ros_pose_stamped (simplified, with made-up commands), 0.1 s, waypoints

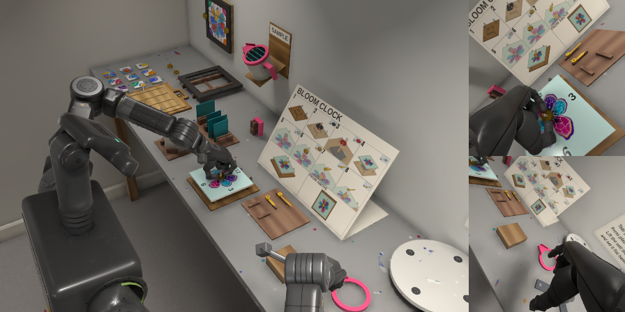R 435 -266 133, 0 0 -100, 91 42 0, 61, tips 15 -5 125, 15 99 125, 6 43 74, -10 41 65, -21 39 59. L 497 266 35, -1 0 -100, -99 14 1, 9, tips 17 -30 106, 18 -63 108, 7 -44 63, -10 -42 56, -22 -41 51. Base. Camera -8 -670 979, 40 67 -63, 86 -51 0
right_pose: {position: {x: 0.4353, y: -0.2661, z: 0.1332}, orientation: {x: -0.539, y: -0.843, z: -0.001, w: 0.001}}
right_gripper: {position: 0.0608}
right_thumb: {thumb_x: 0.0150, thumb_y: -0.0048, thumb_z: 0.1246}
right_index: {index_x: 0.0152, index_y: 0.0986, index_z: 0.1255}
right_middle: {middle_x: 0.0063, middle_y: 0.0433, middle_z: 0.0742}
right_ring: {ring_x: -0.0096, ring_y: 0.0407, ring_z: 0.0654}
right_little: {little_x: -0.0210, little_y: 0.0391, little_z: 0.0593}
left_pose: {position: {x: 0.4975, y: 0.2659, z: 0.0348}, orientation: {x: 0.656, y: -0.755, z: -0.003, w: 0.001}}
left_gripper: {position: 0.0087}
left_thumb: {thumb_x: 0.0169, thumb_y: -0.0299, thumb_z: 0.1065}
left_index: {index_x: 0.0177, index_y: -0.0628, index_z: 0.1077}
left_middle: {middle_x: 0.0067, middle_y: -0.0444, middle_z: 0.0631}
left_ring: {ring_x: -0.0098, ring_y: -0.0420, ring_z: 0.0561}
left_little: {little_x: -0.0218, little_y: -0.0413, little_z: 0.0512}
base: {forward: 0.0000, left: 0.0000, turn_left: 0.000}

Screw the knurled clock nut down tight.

right_pose: {position: {x: 0.4360, y: -0.2671, z: 0.1326}, orientation: {x: -0.537, y: -0.843, z: -0.002, w: 0.003}}
right_gripper: {position: 0.0611}
right_thumb: {thumb_x: 0.0147, thumb_y: -0.0056, thumb_z: 0.1242}
right_index: {index_x: 0.0152, index_y: 0.0982, index_z: 0.1249}
right_middle: {middle_x: 0.0063, middle_y: 0.0433, middle_z: 0.0743}
right_ring: {ring_x: -0.0097, ring_y: 0.0408, ring_z: 0.0639}
right_little: {little_x: -0.0207, little_y: 0.0391, little_z: 0.0593}
left_pose: {position: {x: 0.4980, y: 0.2660, z: 0.0329}, orientation: {x: 0.523, y: -0.853, z: -0.004, w: 0.001}}
left_gripper: {position: 0.0000}
left_thumb: {thumb_x: 0.0190, thumb_y: -0.0437, thumb_z: 0.0995}
left_index: {index_x: 0.0201, index_y: -0.0487, index_z: 0.1006}
left_middle: {middle_x: 0.0068, middle_y: -0.0442, middle_z: 0.0632}
left_ring: {ring_x: -0.0107, ring_y: -0.0435, ring_z: 0.0554}
left_little: {little_x: -0.0214, little_y: -0.0413, little_z: 0.0511}
base: {forward: 0.0003, left: 0.0006, turn_left: 0.000}
